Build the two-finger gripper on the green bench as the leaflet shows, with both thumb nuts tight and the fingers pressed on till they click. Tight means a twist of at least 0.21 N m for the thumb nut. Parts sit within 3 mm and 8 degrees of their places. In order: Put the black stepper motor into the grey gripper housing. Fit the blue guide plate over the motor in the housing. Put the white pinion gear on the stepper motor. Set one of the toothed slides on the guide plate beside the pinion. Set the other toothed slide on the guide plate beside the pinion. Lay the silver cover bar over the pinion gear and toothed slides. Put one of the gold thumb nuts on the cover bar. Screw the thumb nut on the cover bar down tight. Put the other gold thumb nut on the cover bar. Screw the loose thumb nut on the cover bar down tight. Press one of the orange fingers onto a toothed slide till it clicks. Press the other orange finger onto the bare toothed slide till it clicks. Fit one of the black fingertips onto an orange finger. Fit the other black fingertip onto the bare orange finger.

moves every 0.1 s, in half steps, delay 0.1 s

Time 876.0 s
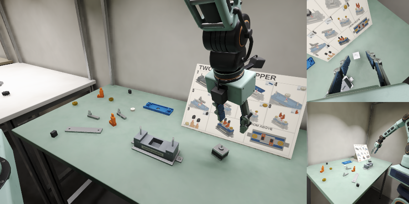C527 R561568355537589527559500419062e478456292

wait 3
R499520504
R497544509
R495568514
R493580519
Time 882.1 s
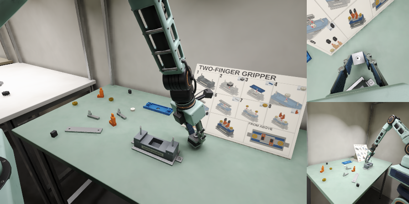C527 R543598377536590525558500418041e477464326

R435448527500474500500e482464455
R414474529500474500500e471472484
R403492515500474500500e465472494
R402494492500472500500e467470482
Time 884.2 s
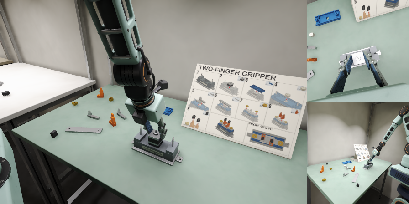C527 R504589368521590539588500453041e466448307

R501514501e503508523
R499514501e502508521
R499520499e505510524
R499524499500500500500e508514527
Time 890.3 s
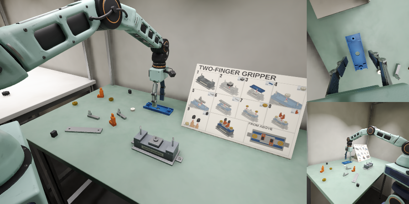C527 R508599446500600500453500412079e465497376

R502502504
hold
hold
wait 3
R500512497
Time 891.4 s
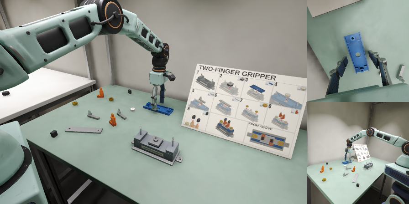C527 R508604446500600501452500412079e466500377

R500514500
R500506500
hold
R500500500500500500467
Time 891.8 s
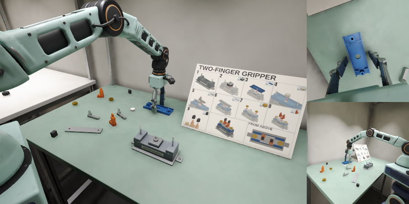C527 R508608446500600501452501412079e466502377

hold
hold
hold
hold
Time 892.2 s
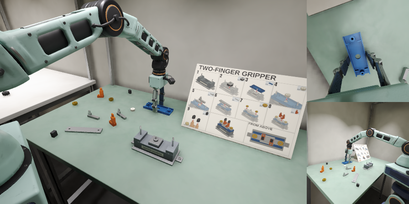C527 R508608446500600501452501412057e466502377

hold
hold
hold
R501484493
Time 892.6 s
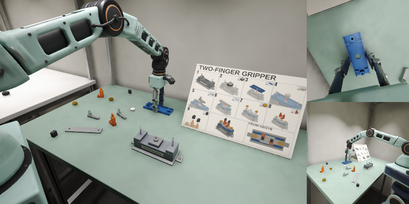C527 R508608446500600501452501412057e466502377

R501468479
R502456452
R503454425
R504454412
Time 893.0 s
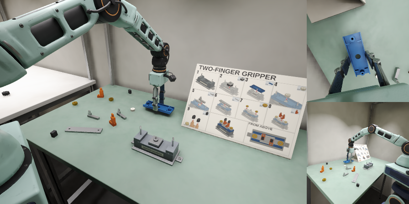C527 R508600437501600502452502412057e465487372

R502458408
R502462405e500426445
R502464405e500432442
R504462404
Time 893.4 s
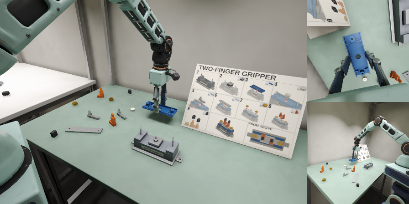C527 R509592419501600502452502412057e464473363

R504464407
R504466407
R504468404
R504470404499498501500
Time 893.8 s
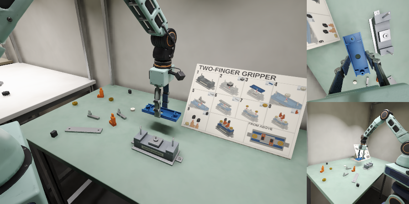C527 R510584398501600502452502412057e462460349

R504472404
R504476401
R502484405
R502498416
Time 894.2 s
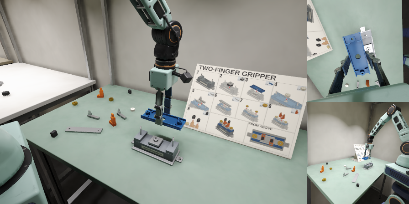C527 R511579376501600502453502412057e460450336

R501510435
R502518460
R501518484
R501512496
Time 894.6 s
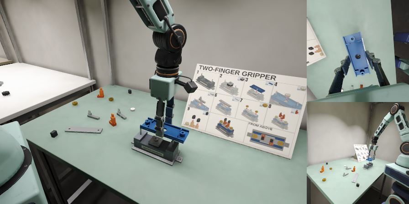C527 R511581364500600502453502412057e460448330

hold
hold
hold
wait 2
R486502509
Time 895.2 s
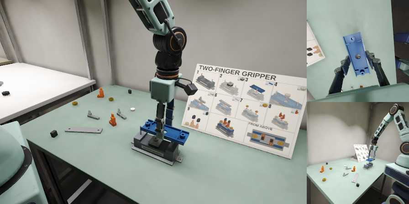C527 R511582364501600501453501412057e460448331

R473502516
R468504519
R469506518
R482508510
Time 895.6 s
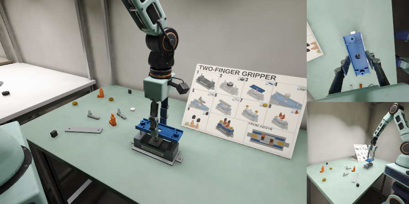C527 R506583368501600501453501412057e458448332

R493512504
R500516500
R500518500
R499512499
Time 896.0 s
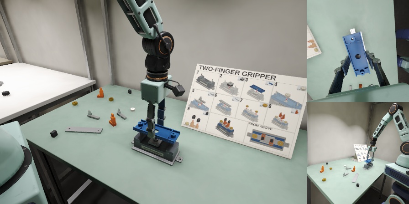C527 R504586369501600501453502412057e458448333

hold
hold
R499510499
R499522499
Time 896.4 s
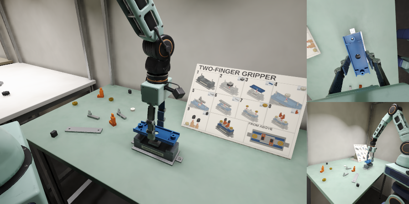C527 R504587369501600502454502411057e459449334

R499528499499500501500
R499532499
R499528499
R499524499
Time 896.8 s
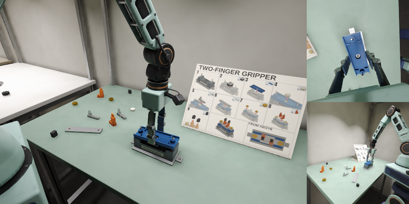C527 R504593369500600501454501411057e462452337

hold
R499508499
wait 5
R499504499
R499502499499500499512
hold
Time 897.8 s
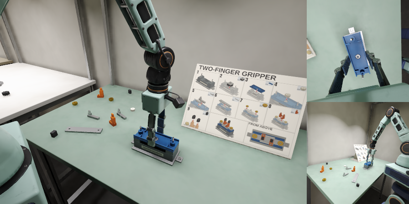C527 R504594368500600501454501411057e464453337

hold
hold
hold
hold
R499478501
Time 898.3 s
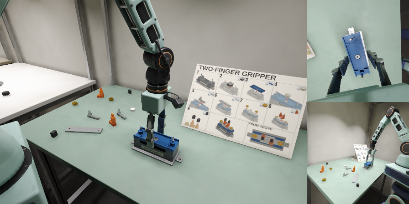C527 R504595368500600501454501411069e463453338

R499456504500498497495
R488440521497488494500
R475440543496476490491
R465454569495468487500
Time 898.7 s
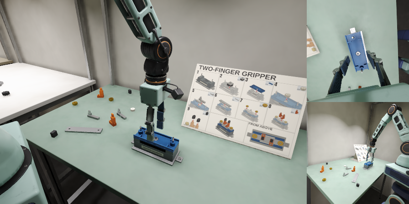C527 R503587370502600500457501410065e458449335

R454472583494466486491
R450486593494466486500
R448492597497464486490
R448498594500464486500
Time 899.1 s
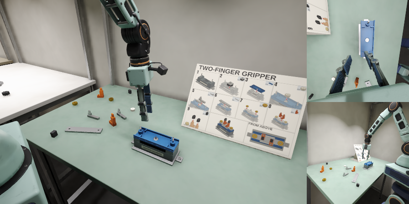C527 R494579387513599498481501402050e447447340

R448500594500464486500
R448506594501464484500
R450510596501464484500
R451516594503466486500
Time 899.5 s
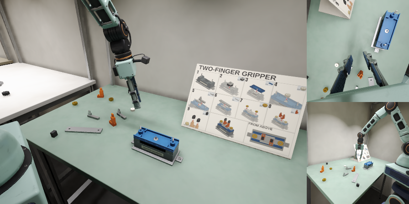C527 R481580411525597503512500401042e437452351

R454524594505466486500
R459538591505464486500
R468550583507464487500e476542551
R482558565507468487500e480544547
